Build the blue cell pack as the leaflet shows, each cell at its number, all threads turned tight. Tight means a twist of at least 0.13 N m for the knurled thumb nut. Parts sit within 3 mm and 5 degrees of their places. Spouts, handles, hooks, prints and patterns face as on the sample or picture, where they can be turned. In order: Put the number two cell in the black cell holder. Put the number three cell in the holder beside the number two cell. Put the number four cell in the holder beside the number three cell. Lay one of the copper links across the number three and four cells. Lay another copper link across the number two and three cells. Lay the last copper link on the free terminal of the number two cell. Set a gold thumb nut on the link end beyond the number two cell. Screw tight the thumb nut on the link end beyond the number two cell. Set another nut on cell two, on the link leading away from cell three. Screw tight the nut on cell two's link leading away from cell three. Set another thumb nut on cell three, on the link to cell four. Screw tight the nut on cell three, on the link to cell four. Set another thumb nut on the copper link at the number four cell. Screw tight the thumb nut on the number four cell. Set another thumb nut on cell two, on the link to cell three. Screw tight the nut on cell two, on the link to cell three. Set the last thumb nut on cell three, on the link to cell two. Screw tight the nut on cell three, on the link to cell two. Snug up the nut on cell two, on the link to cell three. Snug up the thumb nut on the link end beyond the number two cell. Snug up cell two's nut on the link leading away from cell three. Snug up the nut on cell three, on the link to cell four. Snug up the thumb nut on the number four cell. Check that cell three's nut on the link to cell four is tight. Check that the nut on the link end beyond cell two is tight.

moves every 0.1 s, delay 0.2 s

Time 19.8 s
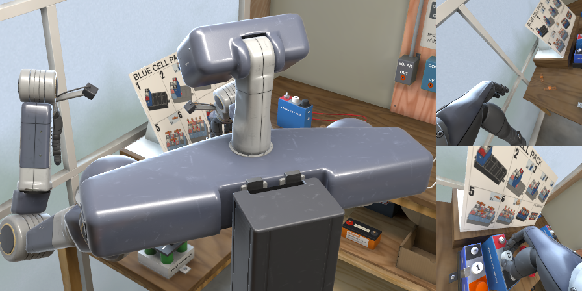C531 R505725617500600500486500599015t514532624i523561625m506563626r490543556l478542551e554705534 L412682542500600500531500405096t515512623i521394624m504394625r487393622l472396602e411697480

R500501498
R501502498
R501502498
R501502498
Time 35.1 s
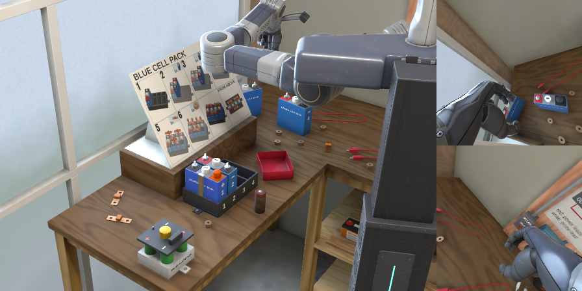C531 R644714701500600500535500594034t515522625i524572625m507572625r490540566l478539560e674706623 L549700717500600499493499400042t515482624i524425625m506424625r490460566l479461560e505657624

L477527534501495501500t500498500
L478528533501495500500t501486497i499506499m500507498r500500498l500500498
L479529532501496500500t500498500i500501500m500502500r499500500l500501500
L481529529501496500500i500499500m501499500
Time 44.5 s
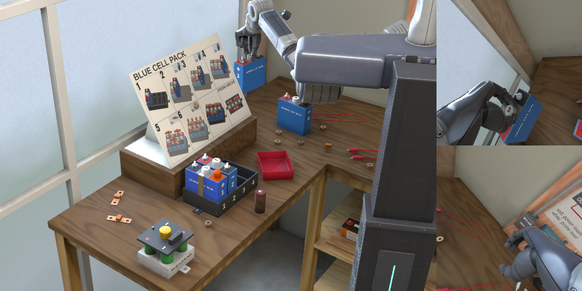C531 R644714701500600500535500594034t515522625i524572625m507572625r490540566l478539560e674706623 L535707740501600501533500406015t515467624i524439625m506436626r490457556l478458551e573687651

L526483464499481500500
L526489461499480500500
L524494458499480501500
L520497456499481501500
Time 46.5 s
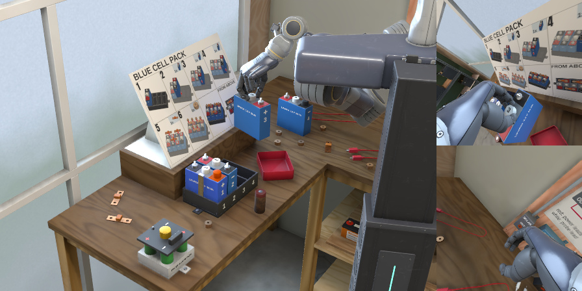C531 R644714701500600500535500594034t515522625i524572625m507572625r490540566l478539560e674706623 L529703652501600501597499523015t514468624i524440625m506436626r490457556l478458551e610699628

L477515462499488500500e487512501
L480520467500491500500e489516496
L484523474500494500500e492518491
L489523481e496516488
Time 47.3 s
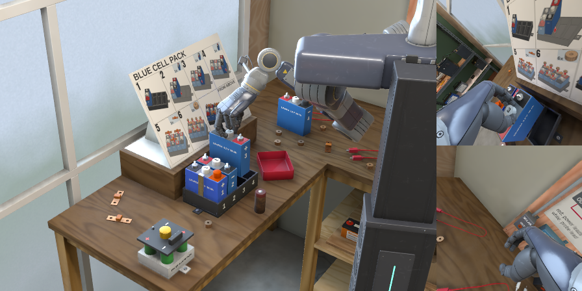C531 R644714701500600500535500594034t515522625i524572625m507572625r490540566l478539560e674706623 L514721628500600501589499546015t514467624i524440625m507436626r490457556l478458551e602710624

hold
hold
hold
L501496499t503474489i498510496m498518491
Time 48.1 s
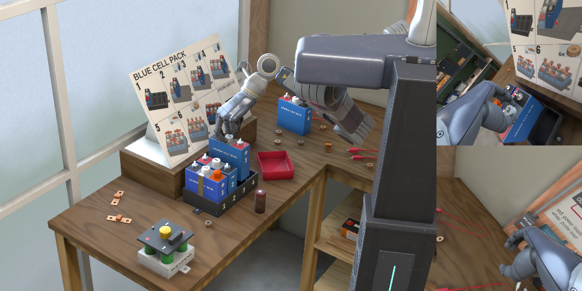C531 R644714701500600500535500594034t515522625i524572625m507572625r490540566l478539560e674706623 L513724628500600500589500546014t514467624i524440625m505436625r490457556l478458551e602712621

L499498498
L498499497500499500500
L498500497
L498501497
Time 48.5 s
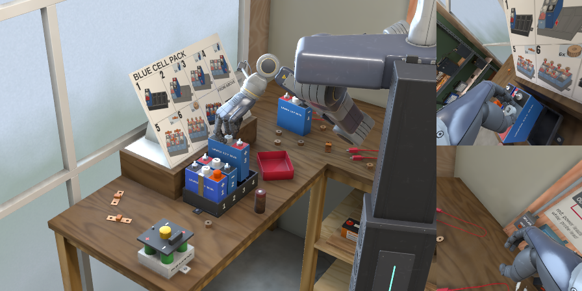C531 R644714701500600500535500594034t515522625i524572625m507572625r490540566l478539560e674706623 L513724628500600501589500547014t514467624i524440625m505436625r490457556l478458551e602712621

L499502497500499500500
L500502498
L501502499500499500500
L501502499
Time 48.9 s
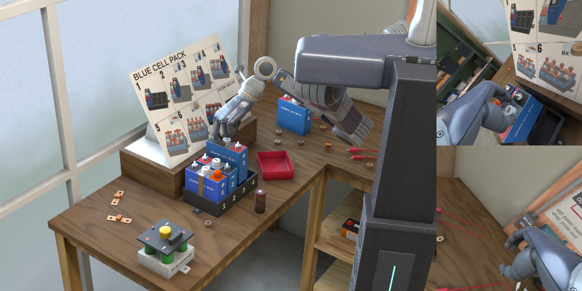C531 R644714701500600500535500594034t515522625i524572625m507572625r490540566l478539560e674706623 L512726627500600500588499548014t514467624i524440625m505436625r490457556l478458551e601712621

L501502498
L501502498
L501502499
L502502499
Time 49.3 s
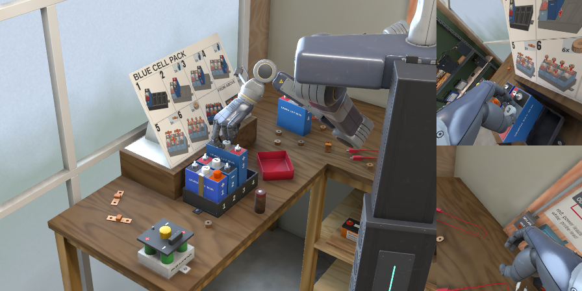C531 R644714701500600500535500594034t515522625i524572625m507572625r490540566l478539560e674706623 L512729627500600500587499548014t514467624i524440625m505436625r490457556l478458551e601713620

L502502498
L501502498
L501502499
L502502499t504474489m500519490
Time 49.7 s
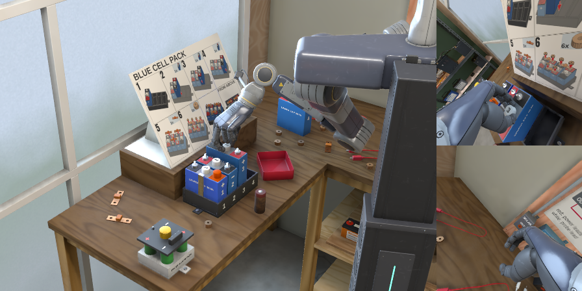C531 R644714701500600500535500594034t515522625i524572625m507572625r490540566l478539560e674706623 L512731627500600500588500548014t514467624i524440625m505436625r490457556l478458551e602714618

L502502499
L501502499
L501502498
L501502498
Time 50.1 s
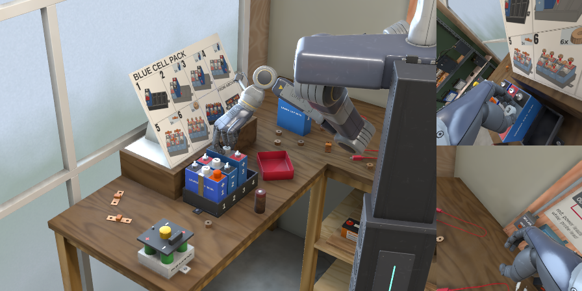C531 R644714701500600500535500594034t515522625i524572625m507572625r490540566l478539560e674706623 L512733627500600500588500548014t514467624i524440625m505436625r490457556l478458551e602715616

L502502499
L502503499
L501503499
L501502498
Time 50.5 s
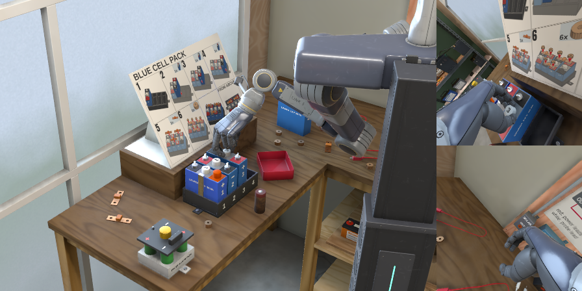C531 R644714701500600500535500594034t515522625i524572625m507572625r490540566l478539560e674706623 L512736627500600500588500548014t514467624i524441625m505436625r490457556l478458551e602716614

L502501498
L502501499
L501501499
hold
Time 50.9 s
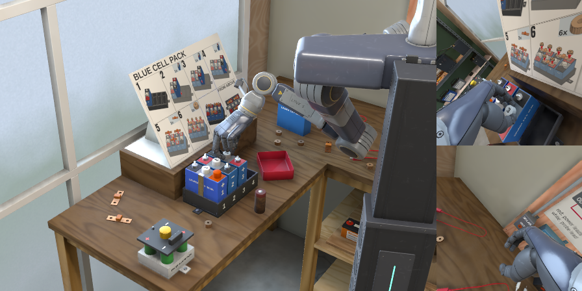C531 R644714701500600500535500594034t515522625i524572625m507572625r490540566l478539560e674706623 L512738627500600500588500548014t514467624i524441625m505436625r490457556l478458551e603717613

hold
L500497499
hold
hold
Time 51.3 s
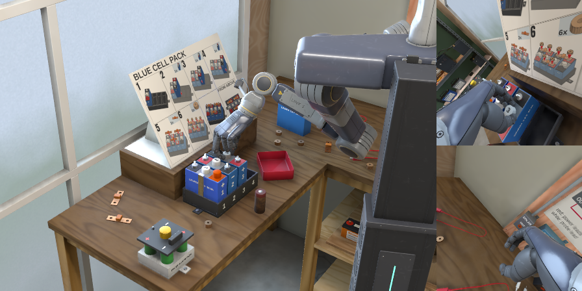C531 R645714701500600500535500594034t515522625i524572625m507572625r490540566l478539560e674706623 L512738627500600500588500548014t514467624i524441625m505436625r490457556l478458551e603717613

Li498508497
L501496499
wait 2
L501497498
hold
L501500498t502485495i499505498m501511495
L502502499t500499500i500501500m500501500
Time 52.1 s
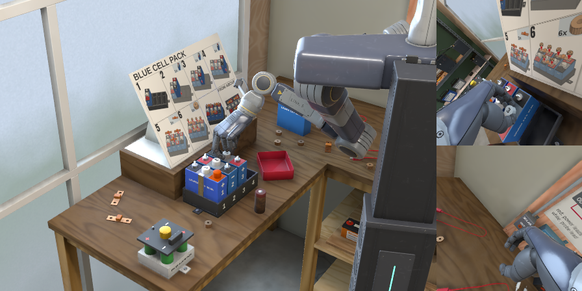C531 R644714701500600500535500594034t515522625i524572625m507572625r490540566l478539560e674706623 L512738628500600500588500548014t514468624i523441625m505436625r490457556l478458551e603717613

L502503499t500501500i500498500m500499500
L502503499t500502500i500497500m499498500
Lt500504500i500496500m500497500
Lt500509500i500493500m500493500r500501502l500501501
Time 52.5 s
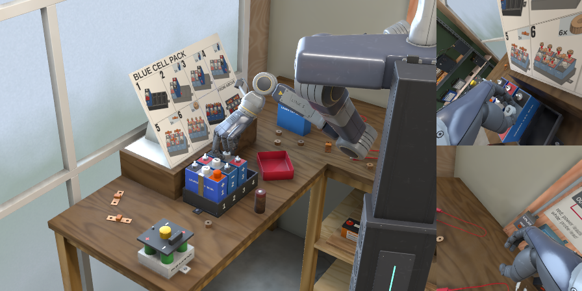C531 R645713701500600500535500594034t515522625i524572625m507572625r490540566l478539560e674706623 L512738627500600501588500548017t514469624i524439625m505435625r490457556l478458551e603717612

Lt501511500i500491500m501491500r500502504l501502503
Lt501510500i500490500m501490500r500503505l501502506
Lt501503500i500490501m501491501r500501506l500500504
Lt501499500i500492501m501493501r500501504l500501503
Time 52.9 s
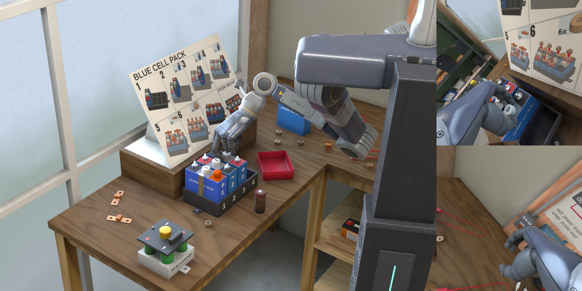C531 R645714701500600500535500594034t515522625i524572625m507572625r490540566l478539560e674706623 L512739628500600500588500548025t514474624i524435624m505432624r490458557l478459552e603717612

Lm501494501r500500504l500500502
Li500495501m501495501r500500502
L499501498i500497501m500497501r500500502l500500502
L499499498i500497502
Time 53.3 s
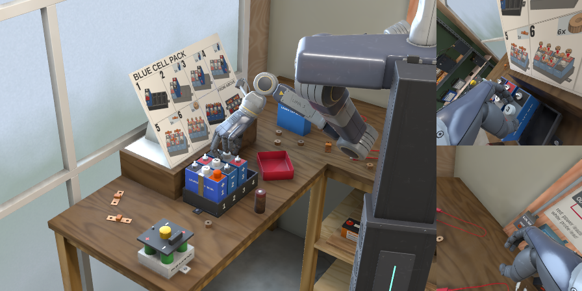C531 R645714701500600500535500594034t515522625i524572625m507572625r490540566l478539560e674706623 L512738628500600500588500548038t515478624i523427625m507424625r490460564l478460557e603717612

L500495498i501499501m500499501r500500501
L500488498m499500501r500500501l501500501
L500480499i500504499m499502500
L500472499m499506500
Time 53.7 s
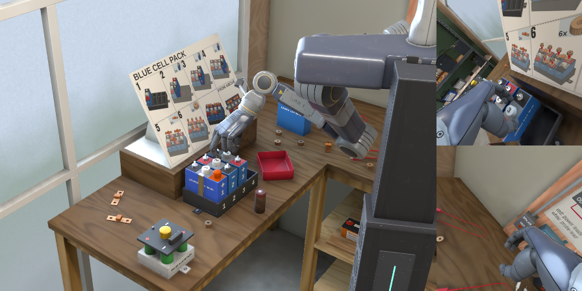C531 R644714701500600500534500594034t515522625i524572625m507572625r490540566l478539560e674706623 L512737627500600500587500548040t515478624i524424626m507422626r490460565l478461559e603717613

L501463499i500503499m500506499
L500454499i500502500
L500455498
L500467498
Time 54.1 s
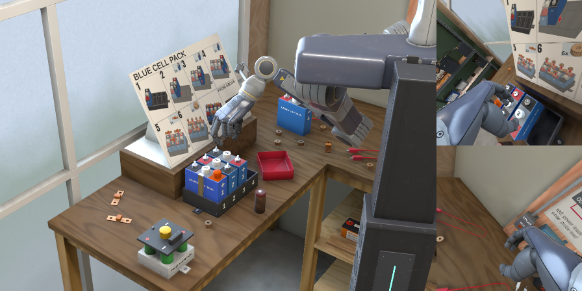C531 R645714701500600500535500594034t515522625i524572625m507572625r490540566l478539560e674706623 L512723627500600500587500549035t515478624i524428625m506428625r490460566l479461560e601713621

L500483499
L500499499e503497501
L501507499
L501506499
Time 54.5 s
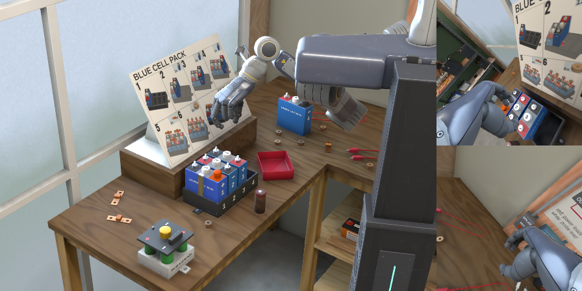C531 R645714701500600500535500594034t515522625i524572625m507572625r490540566l478539560e674706623 L512712627500600500587499549034t515478624i524429625m506428625r490460566l479461560e598706632

hold
hold
hold
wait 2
L499500499
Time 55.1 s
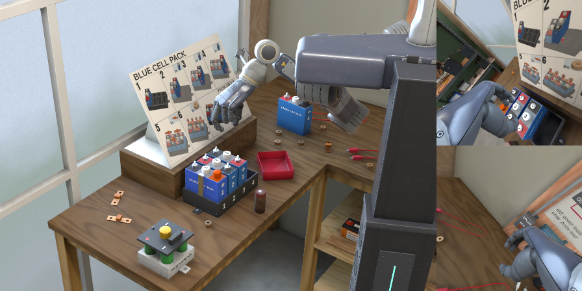C531 R645714701500600500535500594034t515522625i524572625m507572625r490540566l478539560e674706623 L512714627500600500587500548034t515478624i524429625m506428625r490460566l479461560e599706630

hold
L500500499
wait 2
B500500502
B498502509
B495505520
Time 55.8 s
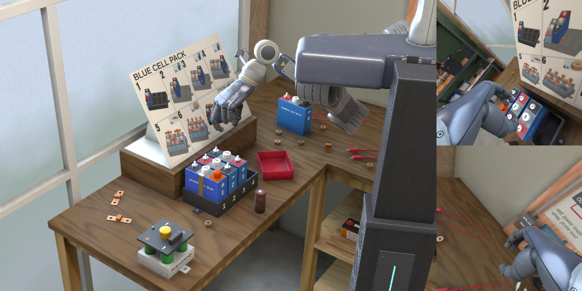C531 R645714701500600500535500594034t515522625i524572625m507572625r490540566l478539560e674706623 L512714627500600500587500548034t515478624i524429625m506428625r490460566l479461560e599706630

B493508532
B491510543
B488511552
B486513560
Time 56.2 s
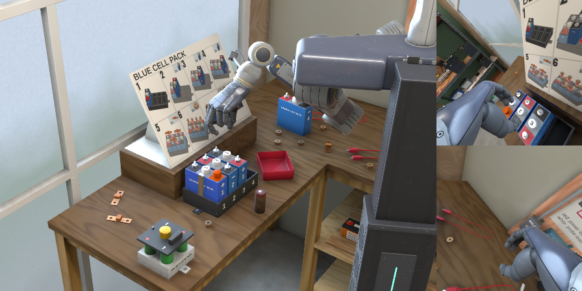C531 R635714701500600500529500596034t515522625i524572625m507572625r490540566l478539560e668706625 L506714620500600500585500553034t515478624i524429625m506428625r490460566l479461560e592706628

B485515567
B484516572
B483516576
B482517578
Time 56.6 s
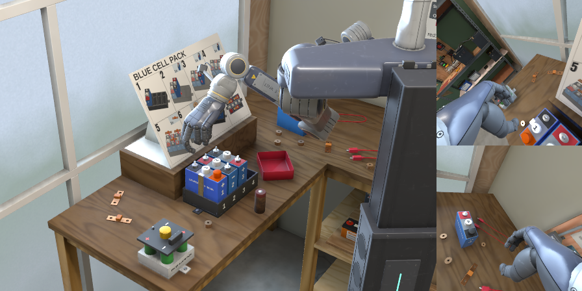C531 R602714697500600500512500599034t515522625i524572625m507572625r490540566l478539560e648706628 L490714595500600500574500567034t515478624i524429625m506428625r490460566l479461560e573706617

B482517578
B483517577
B484516574
B484515569
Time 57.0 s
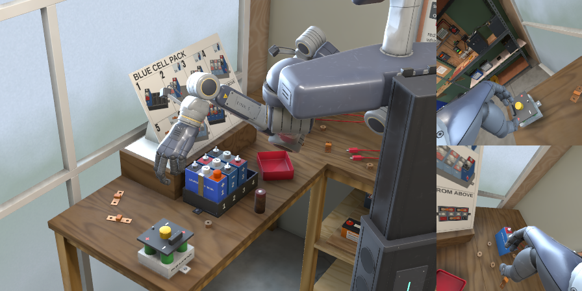C531 R560714683500600500488500599034t515522625i524572625m507572625r490540566l478539560e622706627 L475714557500600500556499583034t515478624i524429625m506428625r490460566l479461560e551706599

B486513563
B488512555
B490510546
B492508536
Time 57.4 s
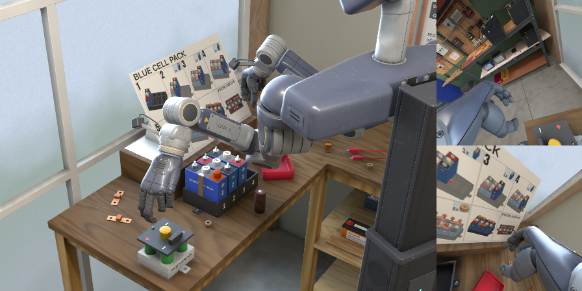C531 R527714662500600500468500595034t515522625i524572625m507572625r490540566l478539560e599705621 L470714522500600501537499593034t515478624i524429625m506428625r490460566l479461560e536706579

B495506526
B497503514
hold
hold
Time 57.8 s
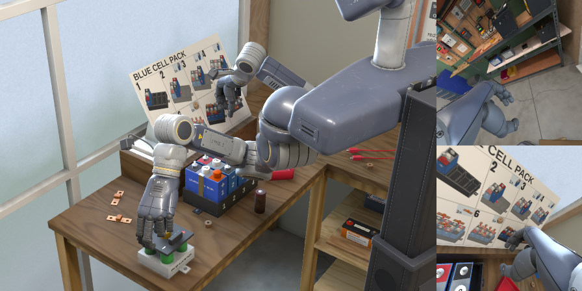C531 R511713648500600500457500590034t515522625i524572625m507572625r490540566l478539560e587705615 L470714502500600501527499596034t515478624i524429625m506428625r490460566l479461560e529706566

hold
hold
hold
R505500506500501500500
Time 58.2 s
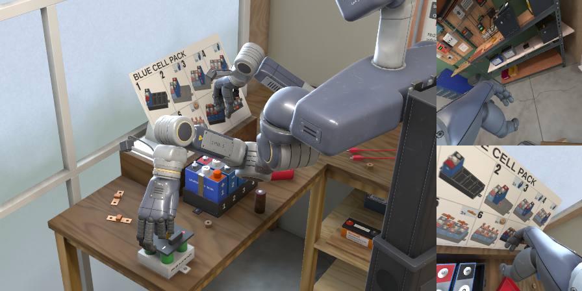C531 R510714648500600500456500590034t515522625i524572625m507572625r490540566l478539560e587705615 L471714501500600500526500597034t515478624i524429625m506428625r490460566l479461560e529706565

R510501515500502500500
R517502527500504500500
R523503536500505500500
R527503541500506500500
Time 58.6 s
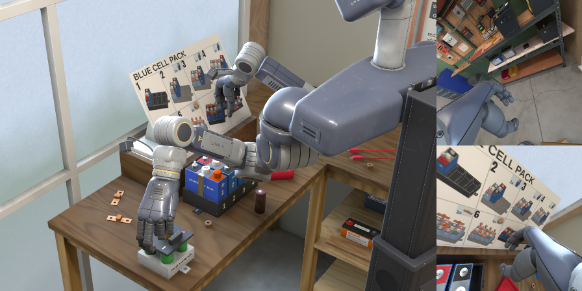C531 R511714650500600500457500590034t515522625i524572625m507572625r490540566l478539560e588706616 L471714501500600501526499597034t515478624i524429625m506428625r490460566l479461560e529706565

R528503542500506501500
R529503542500506500500
R530504541500506500500
R531503541501506500500
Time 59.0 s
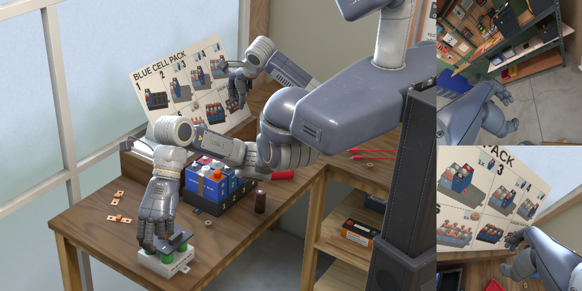C531 R522715668500600500465500594034t515522625i524572625m507572625r490540566l478539560e593706620 L471714501500600500526500597034t515478624i524429625m506428625r490460566l479461560e529706565

R532504540501506500500
R533503539501506500500e515495512
R534503538500506500500
R535503536500506500500
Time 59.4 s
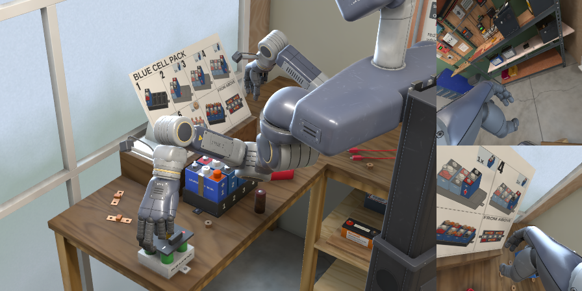C531 R535717686500600500474500597034t515522625i524572625m507572625r490540566l478539560e599705624 L471714501500600500526500597034t515478624i524429625m506428625r490460566l479461560e529706565

R536504534501506500500
R539503533501506500500
R540504531500506500500
R540506530500506500500
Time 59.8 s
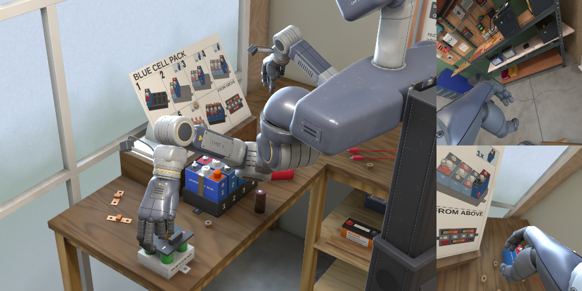C531 R550719703500600500483500598034t515522625i524572625m507572625r490540566l478539560e605703628 L471714501500600500526500597034t515478624i524429625m506428625r490460566l479461560e529706565

R539509528501506500500
R533512523501505500500
R524514517501505500500
R514514509
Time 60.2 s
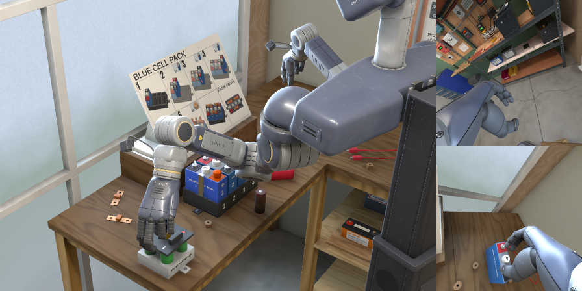C531 R565722715500600499491501600034t515522625i524572625m507572625r490540566l478539560e611702631 L471714501500600500526500597034t515478624i524429625m506428625r490460566l479461560e529706565

R506512503500502500500
R501507500
hold
hold
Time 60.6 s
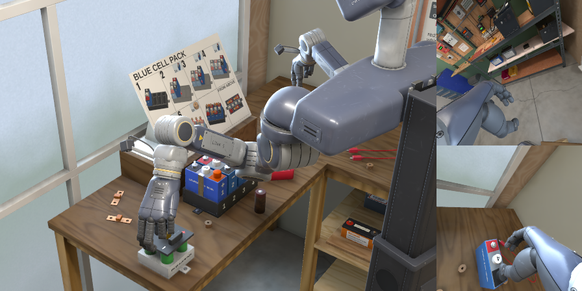C531 R574728722500600500497500600034t515522625i524572625m507572625r490540566l478539560e614702631 L471714501500600500526500597034t515478624i524429625m506428625r490460566l479461560e529706565

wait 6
R500499498
hold
hold
hold
R500505499
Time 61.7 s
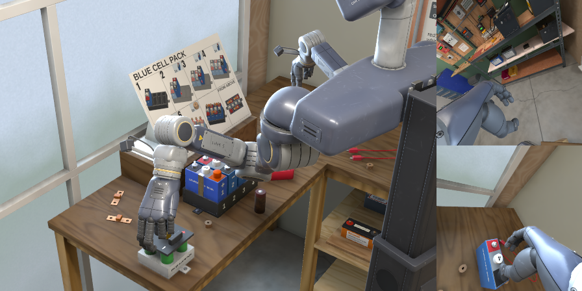C531 R574729722500600500497500600034t515522625i524572625m507572625r490540566l478539560e613703631 L471714501500600500526500597034t515478624i524429625m506428625r490460566l479461560e529706565

R500511499
R500516499
R500518499
R500516499
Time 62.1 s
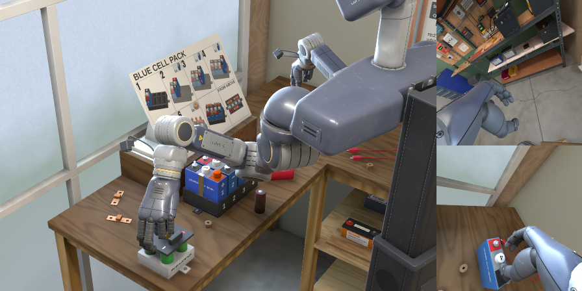C531 R574733722500600500497500600034t515522625i524572625m507572625r490540566l478539560e613703631 L471714501500600500526500597034t515478624i524429625m506428625r490460566l479461560e529706565

R501512499
R501508499
R501505499
R500502499
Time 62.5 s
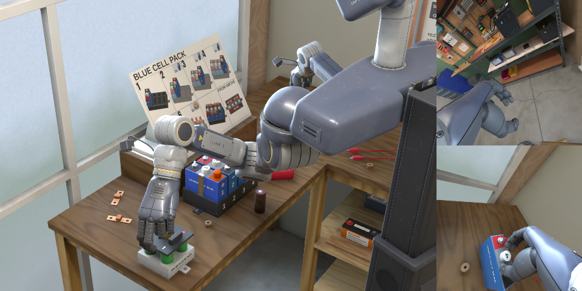C531 R574739722500600500497500600034t515522625i524572625m507572625r490540566l478539560e613705629 L471714501500600500526500597034t515478624i524429625m506428625r490460566l479461560e529706565

hold
hold
Rt500506500i500495500m500495500
hold
Ri500495500m500495500
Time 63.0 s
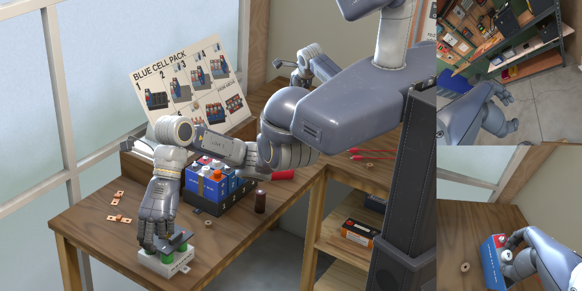C531 R574740722500600500497500600034t515523625i524571625m507571625r490540566l478539560e614706629 L471714501500600500526500597034t515478624i524429625m506428625r490460566l479461560e529706565

Rt500506500i500495500m500495500
Rt500505500i500495500m500495500
Rt500505500i500495500m499500500
Rt500506500i499500500
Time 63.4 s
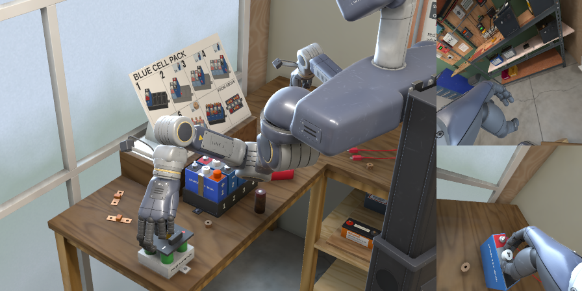C531 R573740722500600500497500600023t515528625i524566625m507567626r490540566l478539560e613706629 L471714501500600500526500597034t515478624i524429625m506428625r490460566l479461560e529706565

Rt501509498i499495499m500494498r500500499
Rt502518493i498489496m500487495r500500497l501501498
Rt504527488i498482494m500482493
Rt503527488m499483493r500500497l501501497
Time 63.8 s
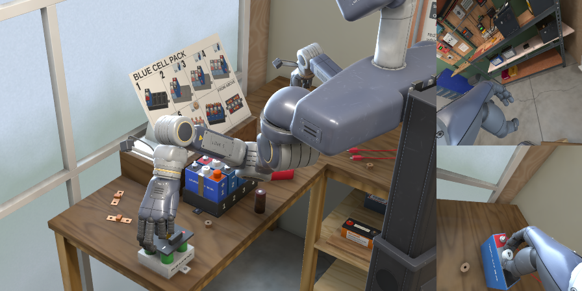C531 R574740722500600500497500600018t515533625i524565626m506567626r490540566l478539560e614706629 L471714501500600500526500597034t515478624i524429625m506428625r490460566l479461560e529706565

Rt503528488r500500497
Rr500500497l500500498
Rr500500497l500500498
Rr500500497l500500498
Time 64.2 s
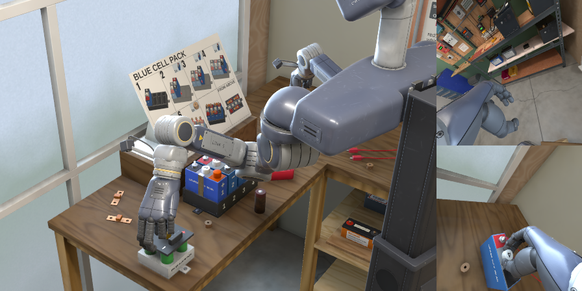C531 R574740722500600500497500600015t515534624i525562625m506565625r490540562l479540556e614706629 L471714501500600500526500597034t515478624i524429625m506428625r490460566l479461560e529706565

hold
R500499498r500501497l500501498
R500498498
R500496499
R500494499t504522491i497489496m500486494r499501498l500501498
R500492499t504521492i497490496m500487495
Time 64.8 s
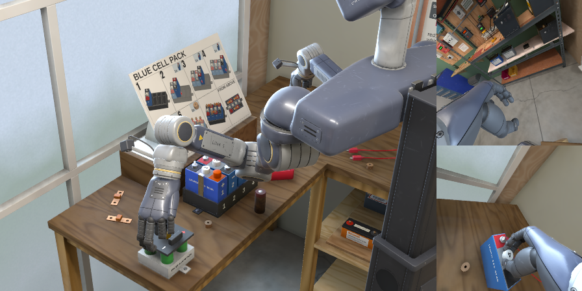C531 R574740722500600500497500600014t514534624i525561625m506565625r490541558l478541553e614706629 L471714501500600500526500597034t515478624i524429625m506428625r490460566l479461560e529706565

R500489499t504524490i497489496m500486494
R500485499t504527488i497487495m500485493r500502499
R500482499t504528488i497486495m500484493
R500476498r500501500e502492506
